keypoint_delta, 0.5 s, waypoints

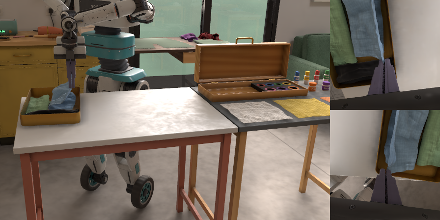R -437 478 1804, 0 100 0, -98 1 -21, 2. L -388 478 1575, 0 100 0, 98 0 21, 2. Base. Camera 618, 1 35 94, 100 -3 0

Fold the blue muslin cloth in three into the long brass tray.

R512523503495500498504500500 L512523502504501501495501500 B500500500
